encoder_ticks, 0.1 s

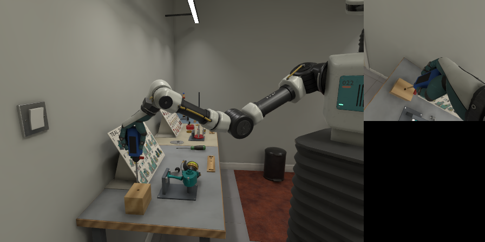R joints 55 17 62 -7 -85 27, 642 -443 1052, 0 0 -100, 77 -64 0, 35, tips 16 23 124, 22 73 125, 4 73 125, -13 73 121, -28 69 109. Torso joints 390. Base. Camera 873 269 1300, -51 -83 -21, -85 53 -2
2675,2242,2756,1967,1086,2360,35,16,23,124,22,73,125,4,73,125,-13,73,121,-28,69,109,390,0,0,2048

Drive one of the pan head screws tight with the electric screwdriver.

2670,2237,2771,1962,1074,2364,21,19,61,109,21,49,118,5,60,121,-12,67,120,-28,69,109,390,0,0,2048
